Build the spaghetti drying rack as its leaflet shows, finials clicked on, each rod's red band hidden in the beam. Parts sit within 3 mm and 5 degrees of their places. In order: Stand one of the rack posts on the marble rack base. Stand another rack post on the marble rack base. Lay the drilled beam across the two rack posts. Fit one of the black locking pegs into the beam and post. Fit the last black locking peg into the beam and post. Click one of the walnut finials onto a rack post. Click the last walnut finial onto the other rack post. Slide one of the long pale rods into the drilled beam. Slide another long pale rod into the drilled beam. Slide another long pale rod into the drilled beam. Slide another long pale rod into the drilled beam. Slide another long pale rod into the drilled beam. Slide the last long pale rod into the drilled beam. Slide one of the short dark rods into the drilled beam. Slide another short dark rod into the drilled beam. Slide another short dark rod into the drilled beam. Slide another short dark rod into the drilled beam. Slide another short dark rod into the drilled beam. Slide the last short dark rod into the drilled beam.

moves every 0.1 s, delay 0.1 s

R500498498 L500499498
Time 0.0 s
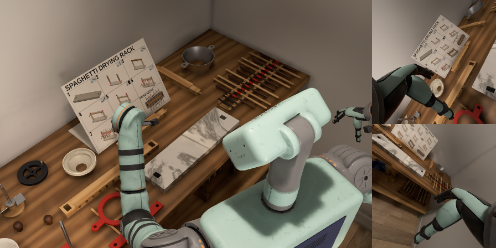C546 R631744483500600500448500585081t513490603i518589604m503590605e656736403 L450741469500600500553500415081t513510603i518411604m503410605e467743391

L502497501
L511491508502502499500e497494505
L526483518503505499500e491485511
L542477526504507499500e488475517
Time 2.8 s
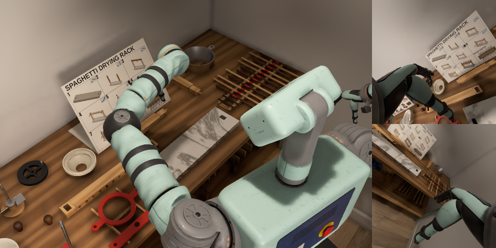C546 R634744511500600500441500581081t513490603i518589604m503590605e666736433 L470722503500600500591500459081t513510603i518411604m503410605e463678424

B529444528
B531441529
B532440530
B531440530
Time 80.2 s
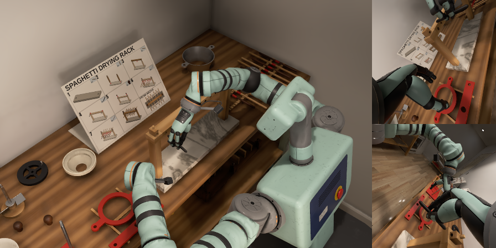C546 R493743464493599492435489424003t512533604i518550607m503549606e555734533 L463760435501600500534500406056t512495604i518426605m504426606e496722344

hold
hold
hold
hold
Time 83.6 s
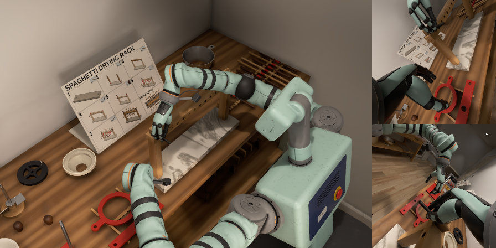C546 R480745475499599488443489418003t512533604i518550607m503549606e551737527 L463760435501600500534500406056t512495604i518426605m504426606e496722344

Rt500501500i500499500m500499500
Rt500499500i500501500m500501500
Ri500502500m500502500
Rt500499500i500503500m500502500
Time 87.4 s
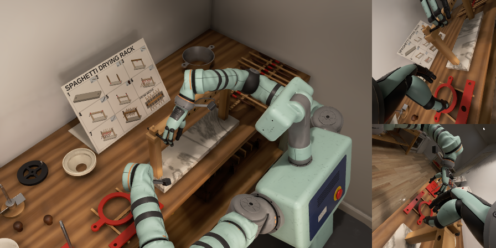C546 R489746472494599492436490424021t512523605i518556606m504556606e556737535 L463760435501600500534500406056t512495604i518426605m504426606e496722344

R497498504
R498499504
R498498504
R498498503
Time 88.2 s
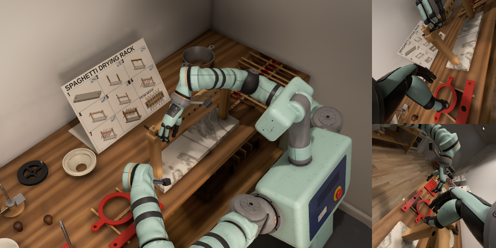C546 R486745474493599492436490424021t512523605i518556606m504556606e555737534 L463760435501600500534500406056t512495604i518426605m504426606e496722344

R506494496 L491502500500495500500t500498500i500502500m500502500
R512488494 L479506500500488500500t500495500i500505500m500505500
R517486502 L467510500500481500500t500495500m500505500
R521485513 L456513500500476501500t500497500i500501500m500501500
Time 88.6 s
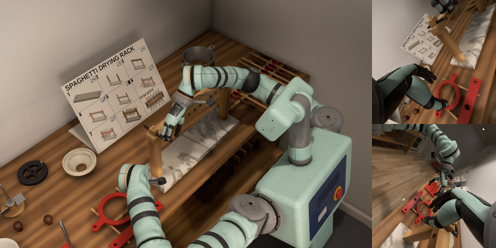C546 R490742473493599493436490424021t512523605i518556606m504556606e557734536 L454763435501600500549500413048t512491604i518430605m504430606e493722346

R529479524499500500500 L450513500500473501500t501490499i499506499m500503499
R537473532499501500500 L448513500500471501500t500497500i500502500m500502500
R542470536500505499500 L447512500499471501500t500501500m500501500
R544470537501510498500 L447511500499471502500i500498500
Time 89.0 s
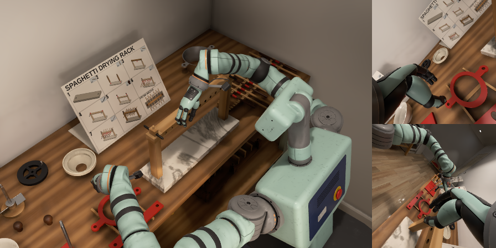C546 R504732486492599492433489427021t512523605i518556606m504556606e569729547 L431769434502600500580499440042t513487604i518433605m504432605e485724355

R544472537500513498500 L447512499500471502500
R545476538500515497500 L447512499500471502500
R547482539501516497500 L447512500499471502500e476508541
R547488540501516498500 L447512500499471502500
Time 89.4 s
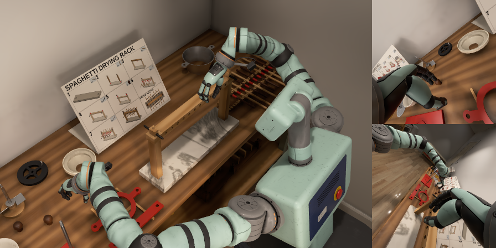C546 R523722503493600495418491443021t512523605i518556606m504556606e592722557 L407776434502600500598498479045t513489604i518432605m504432605e475727369

R547494541500516498500 L449514500500472502500
R546500541500515497500 L454518500500473502500
R544507540500515497500 L465522500499476502500
R542513539501515497500 L476525500499480502500
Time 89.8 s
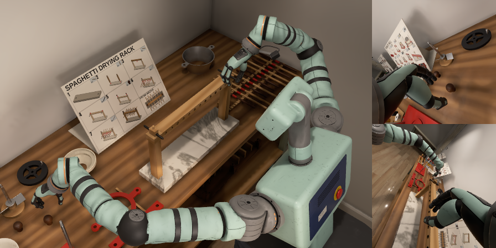C546 R542723521494600496407493464021t512523605i518556606m504556606e619722561 L387784434502600500598498518045t513489604i518432605m504432605e467734388

R540519539501515497500 L487522500500485502500
R536525538500515498500 L495516499500490502500
R533531538501515498500 L500508499
R529536538501516497500
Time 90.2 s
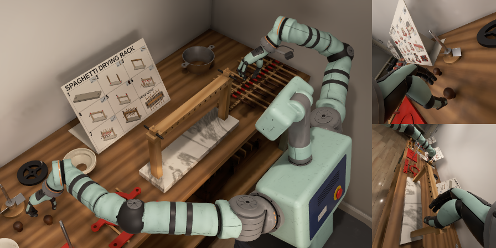C546 R557734538496600498401496485021t512523605i518556606m504556606e647723555 L383792434501600500594499533045t513489604i518432605m504432605e466739396

R525541537501516497500
R522543536501515498500
R519539533501514498500
R516533528501513499500
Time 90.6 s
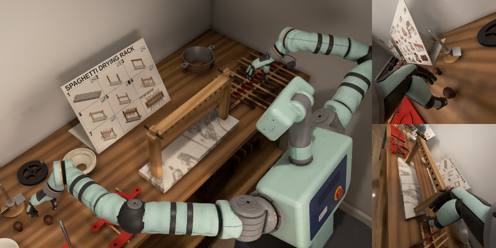C546 R567752554499600499400499508021t512523605i518556606m504556606e662716541 L383792433500600500594500533045t513489604i518432605m504432605e466739396

R513523521501509499500
R510512513501506499500
R506504506
hold
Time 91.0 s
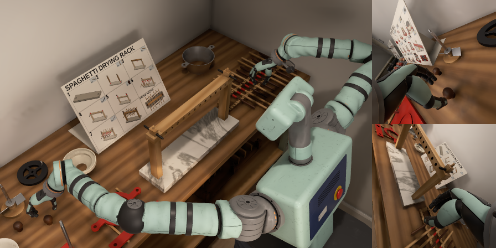C546 R571760561500600500402500518021t512523605i518556606m504556606e664713538 L383792434500600500594500533045t513489604i518432605m504432605e466739396

hold
R500499499
L501500500500499500500
L501507499
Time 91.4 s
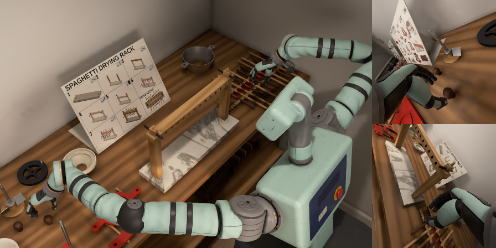C546 R570760561500600500402500518021t512523605i518556606m504556606e664714538 L383792434500600500594500534045t513489604i518432605m504432605e466739396

L501515499
L501518499
L501517499
L501514500
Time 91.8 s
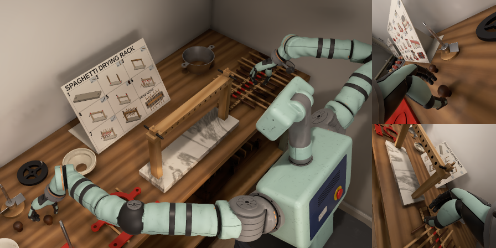C546 R570760561500600500402500518021t512523605i518556606m504556606e664714538 L383800434500600500594500534045t513489604i518432605m504432605e465743397

L502511499
L502505499
hold
hold
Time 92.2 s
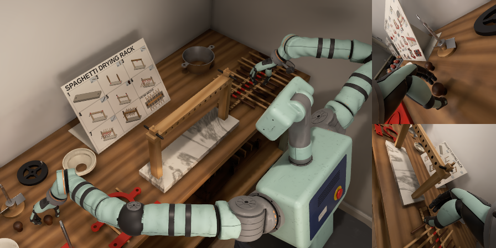C546 R570760561500600500402500518021t512523605i518556606m504556606e664713538 L383803434500600500594500534045t513489604i518432605m504432605e465744398

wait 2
Lt501489501i501505501m500506501
Li502505501m499506500
Lt502484499i501510499m500510498
Lt502483497i500510498m500510497
Lt502483496i500510498m500509497
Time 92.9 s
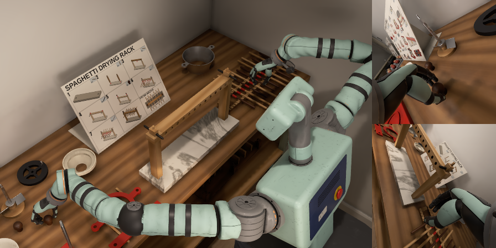C546 R570760561500600500402500518021t512523605i518556606m504556606e664714538 L383803434500600500594500534024t514477605i519439605m503440605e465744398

Lt501484496i500510498m500509497
L501499499t500484496
Lt499483495m501509496
Lt498483495
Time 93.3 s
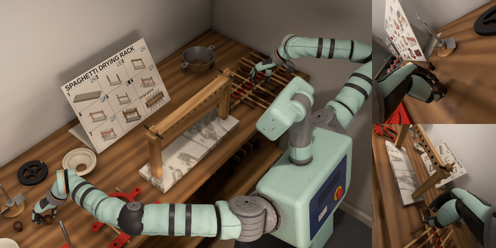C546 R570760561500600500402500518021t512523605i518556606m504556606e664714538 L383803433500600500594500534021t514475605i520441605m503442604e465744398

Lt499483495
hold
L501499499
L501497499
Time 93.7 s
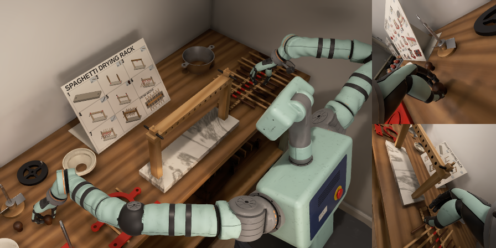C546 R570760561500600500402500518021t512523605i518556606m504556606e664714538 L383803434500600500594500534021t513475605i520442605m503442604e465744398

L501487499
L502475500
L507465503500504501500e502481493
L515459506500509500500e503476486
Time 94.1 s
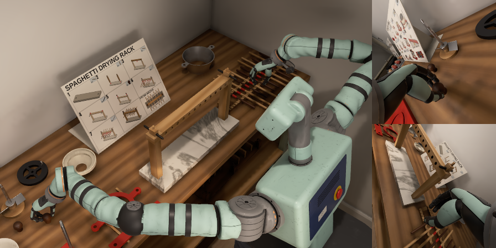C546 R570760561500600500402500518021t512523605i518556606m504556606e664714538 L383796434500600500594500533021t513476605i520442605m503442604e466739395

L526456511500512500500
L536455517500513500500
L543456520500514499500
L547458523500515499500
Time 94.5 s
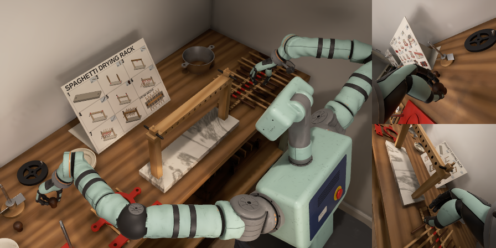C546 R570760561500600500402500518021t512523605i518556606m504556606e664714538 L396778440499600500599501516021t513476605i520442605m503442604e469729385

L549460524500516499500
L549462524500515499500
L549462524500515499500
L550462524500515498500
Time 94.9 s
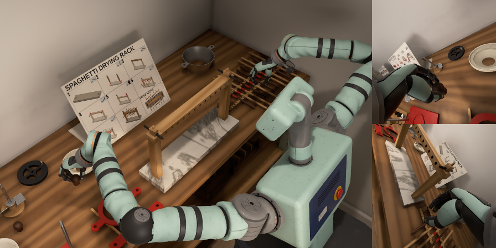C546 R570760561500600500402500518021t512523605i518556606m504556606e664714538 L416761451498600500600502493021t513476605i520442605m503442604e472722380

L550462524499515498500e505482505
L550461524499516499500
L550461524500516499500
L550462524500515499500
